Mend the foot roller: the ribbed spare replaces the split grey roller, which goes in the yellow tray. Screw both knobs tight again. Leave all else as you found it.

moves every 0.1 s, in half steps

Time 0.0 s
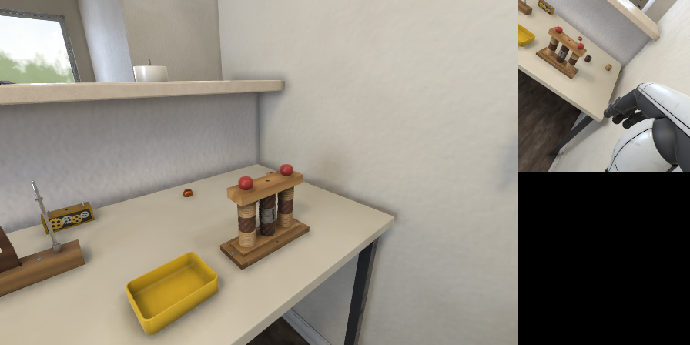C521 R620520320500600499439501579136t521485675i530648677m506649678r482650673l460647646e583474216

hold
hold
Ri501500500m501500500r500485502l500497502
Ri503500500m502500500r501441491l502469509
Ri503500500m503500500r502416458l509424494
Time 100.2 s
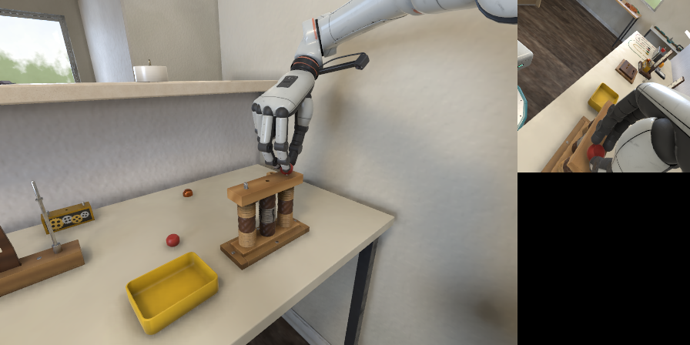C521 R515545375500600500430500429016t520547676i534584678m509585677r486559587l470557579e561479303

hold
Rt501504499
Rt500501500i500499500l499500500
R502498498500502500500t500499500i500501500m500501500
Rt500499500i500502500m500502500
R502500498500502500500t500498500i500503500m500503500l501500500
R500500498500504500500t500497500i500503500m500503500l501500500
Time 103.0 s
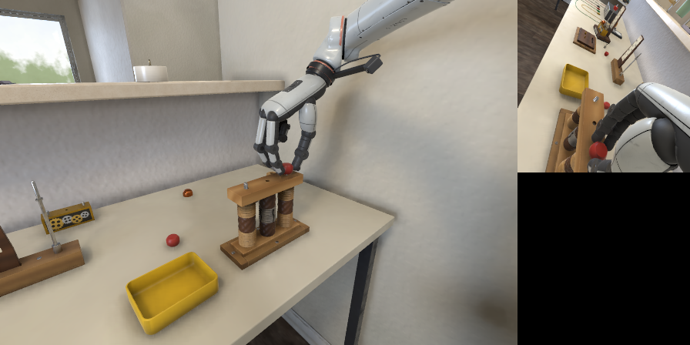C521 R515547375500600500405500470021t521544677i534587678m509586678r486557592l470556583e566473290

Ri499495498r500500496
Rt502514497i499493498m500493498r500500496l501501496
R500498498500498500500r500500496
R500496498500488500500r500501496l501501497
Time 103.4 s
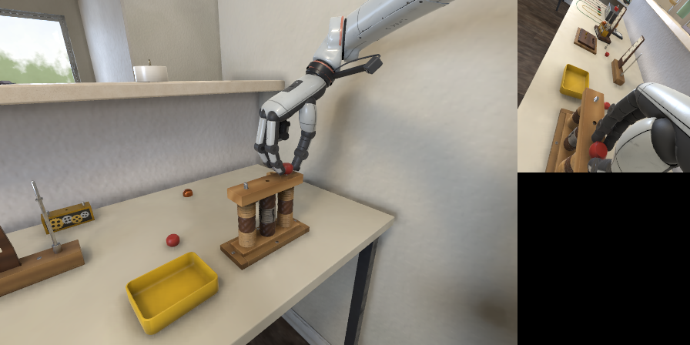C521 R515547375500600500405500468021t521544677i534586678m509586678r486557587l470557578e566473290

R502496498500476500500t502515496r500501496l500501497
R502496498500470500500i499492498r499501496l500501497
R500496500500468500500t500515495m499494497r499501496l500501497
R500494498500474498500t499516495i498491497r499501496l500501497
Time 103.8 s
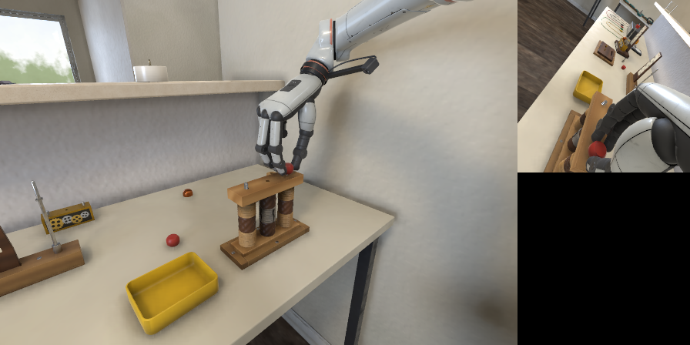C521 R515547375499600500414500448020t525545677i534588679m509584678r486559582l469559574e564475296

R500492498500482498500t497518495i498489496m500494497
Rr500502498
Rm500493497l500500499
Rt501518495i498491497r500502499
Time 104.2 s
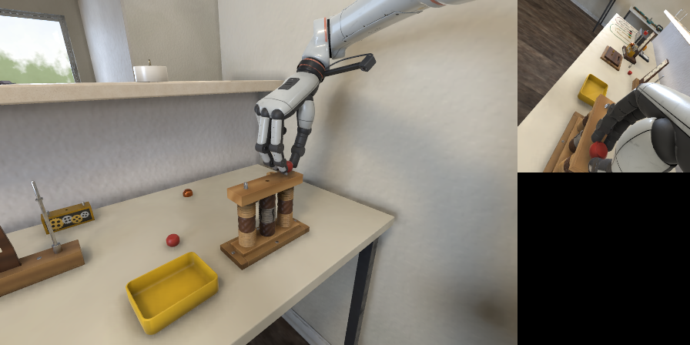C521 R515546375500600500417500444020t520545677i534586678m509585678r486560580l469559573e563476298

R502498498
hold
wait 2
R502498498500498500500
hold
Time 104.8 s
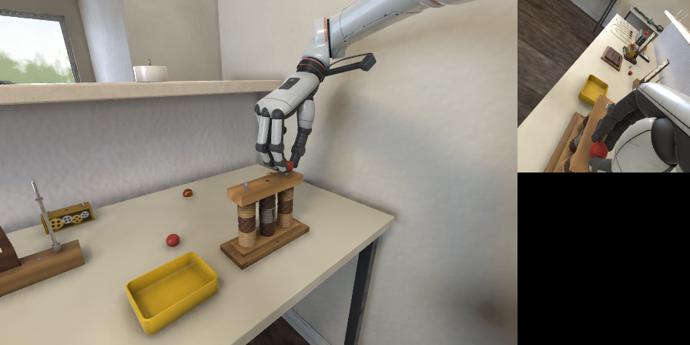C521 R515546375500600500418500443020t520545677i534586678m509585678r486561579l469559572e563476298

hold
R510476501500508500500
R523456507500518500500
R553462521500538500500
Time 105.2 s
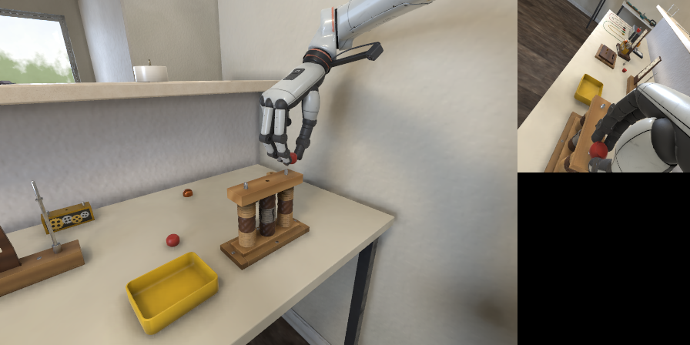C521 R519540377500600500413500451020t520545677i534586678m509585678r486561579l469559572e564476297

R577488536500556500500t503518495m500492497
R588518539500568502500
R579542536502574502500
R558566527502578500500
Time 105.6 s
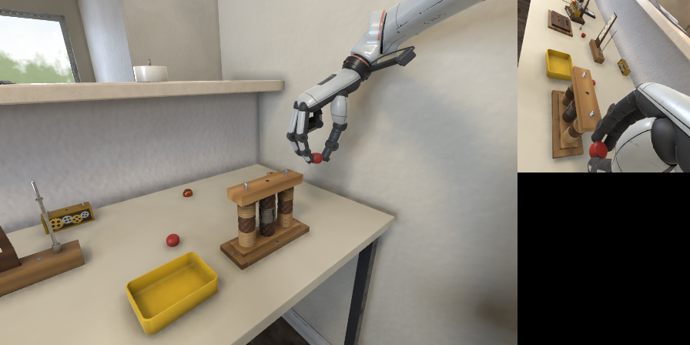C521 R536546385499600499400499502020t521545677i534586678m509585678r486561579l469559572e570473289

R538584515502580498500
R521594507504578498500
R508596503506576499500
R502600500506572499500
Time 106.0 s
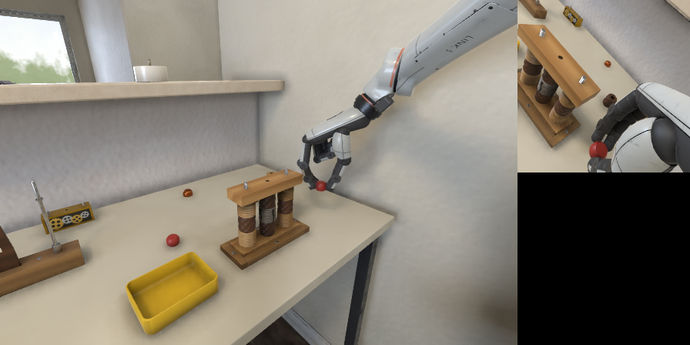C521 R539567387499600498418501557020t521545677i534586678m509585678r486561579l469559572e571470277

R501600496504562499500
R501586496504542498500
R500570498504524498500
R500548498504510499500
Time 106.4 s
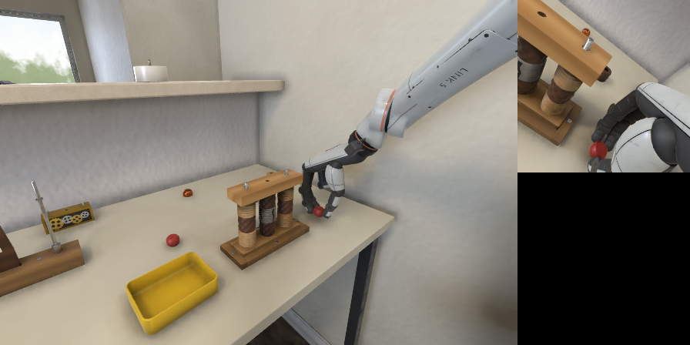C521 R540584387500600499437501577020t521545677i534586678m509585678r486561579l469559572e570470275

R500532498
R500516498
R500504498502500498500
hold
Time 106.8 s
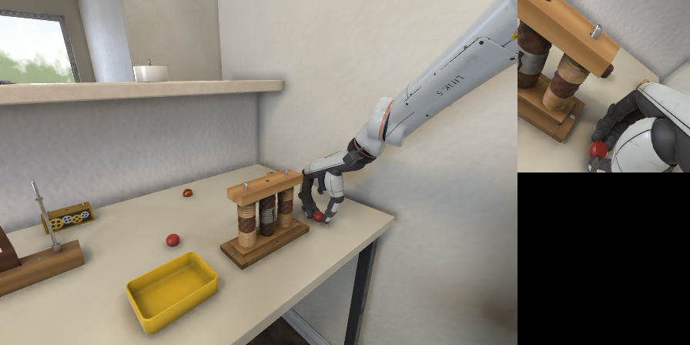C521 R540587387500600500437500578020t521545677i534587678m509585678r486561579l469559572e570470276

hold
R500502498t501514496i499493498m500494497
Rt500505499i499497499m500498499
Rt500499500i500501500m500501500
